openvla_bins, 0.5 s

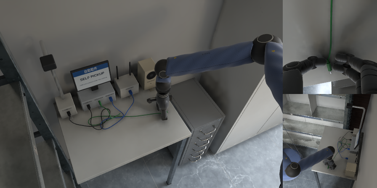R 120 110 1401, 5 61 79, -13 -78 61, 18, tips 0 -20 157, 15 23 159, -15 19 159. Base. Camera 1166, 2 -62 -78

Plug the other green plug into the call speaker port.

129 130 126 128 105 100 36 128 123 130 128 129 129 128 132 130 128 128 128
